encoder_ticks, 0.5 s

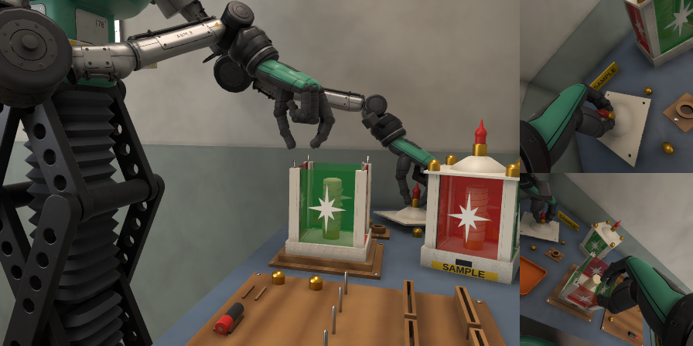R joints 15 4 -58 106 -21 -88 57, 374 78 994, 7 0 -100, 100 -1 7, 25, tips 15 26 124, 24 67 125, 6 67 125, -10 41 66, -22 40 59. L joints 27 24 -11 51 43 -44 -26, 565 353 856, -2 -1 -100, -98 19 1, 12, tips 15 -33 124, 23 -60 125, 6 -60 126, -10 -43 56, -22 -42 51. Torso joints 450. Base. Camera 523 -604 1028, -31 94 -13, 95 31 0
2216,2089,1388,3249,1815,1043,2693,25,15,26,124,24,67,125,6,67,125,-10,41,66,-22,40,59,2354,2321,1927,2631,2534,1548,1753,12,15,-33,124,23,-60,125,6,-60,126,-10,-43,56,-22,-42,51,450,0,0,2048

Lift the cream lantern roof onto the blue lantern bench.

2216,2090,1388,3250,1814,1043,2693,25,16,27,124,24,67,125,6,67,125,-10,41,66,-22,40,59,2358,2318,1926,2619,2535,1558,1746,0,16,-46,120,22,-53,123,6,-53,123,-10,-44,55,-21,-41,51,451,0,0,2048
